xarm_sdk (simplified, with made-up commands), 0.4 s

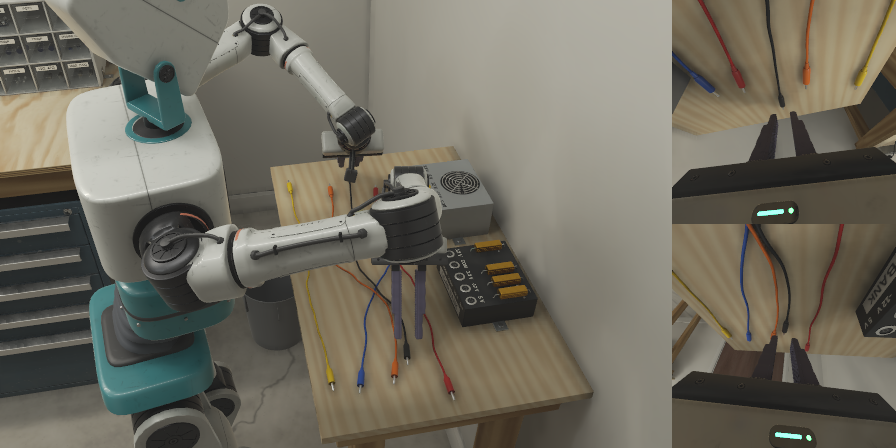R 399 -257 52, -23 -60 -77, 93 -37 0, 24. L 490 259 54, 18 62 -77, -96 29 0, 24. Base. Camera 20 -934 954, 26 71 -65, 94 -35 -1
right.set_servo_cartesian([399.2, -257.1, 51.5, 179.9, 39.7, 68.5])
right.set_gripper_position(161)
left.set_servo_cartesian([490.3, 259.0, 54.4, 179.9, 39.9, -106.6])
left.set_gripper_position(159)
base.move(0.0, 0.0, 0.0)

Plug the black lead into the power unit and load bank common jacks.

right.set_servo_cartesian([400.7, -258.5, 24.2, 180.0, 39.7, 68.6])
right.set_gripper_position(110)
left.set_servo_cartesian([491.0, 258.1, 32.3, 180.0, 39.9, -106.6])
